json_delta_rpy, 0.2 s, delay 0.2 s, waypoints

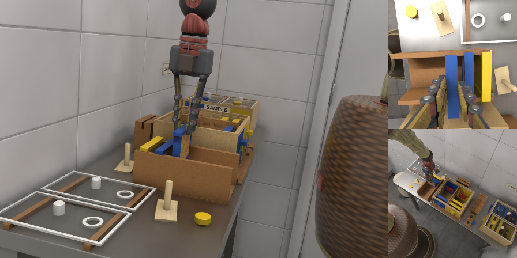R 519 -49 149, 0 0 -100, 99 -11 0, 19. Base. Camera 384 802 349, 13 -96 -24, -98 -15 11

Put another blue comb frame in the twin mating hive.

{"arm": {"position": {"x": 1.6, "y": -9.9, "z": 70.0}, "rotation": {"roll": 0.8, "pitch": 0.0, "yaw": -0.1}, "grip": 0.09}, "base": {"forward": 0.6, "left": -0.4, "turn_left": 0.0}}
